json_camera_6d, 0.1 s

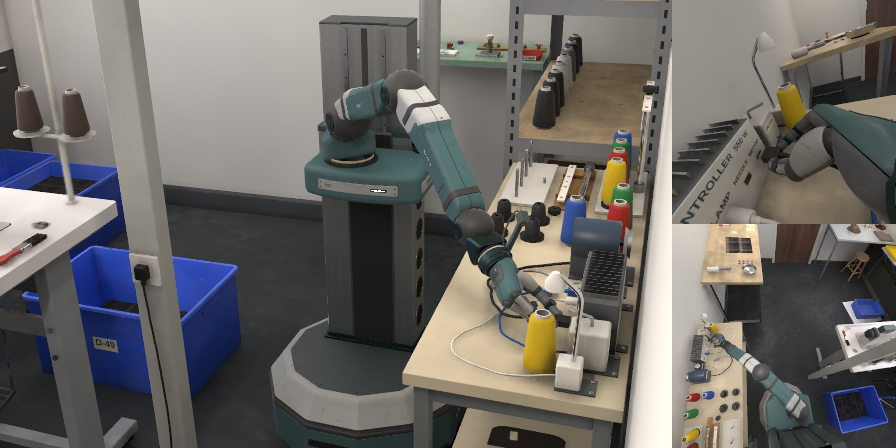R 384 165 1524, 80 59 -16, -46 41 -79, 8, tips 16 31 124, 15 63 125, 6 45 62. Base. Camera 1612, -4 -91 -41
{"arm": {"position": [0.384, 0.165, 1.524], "rotation": [0.397, -0.697, -0.598, -0.459, 0.414, -0.786], "gripper": 0.008, "thumb": [0.016, 0.031, 0.124], "index": [0.015, 0.063, 0.125], "middle": [0.006, 0.045, 0.062]}, "base": [0.000, 0.000, 0.000]}

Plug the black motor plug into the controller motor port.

{"arm": {"position": [0.387, 0.166, 1.523], "rotation": [0.399, -0.698, -0.595, -0.451, 0.415, -0.790], "gripper": 0.000, "thumb": [0.016, 0.041, 0.122], "index": [0.016, 0.054, 0.123], "middle": [0.006, 0.045, 0.063]}, "base": [0.000, 0.000, 0.000]}
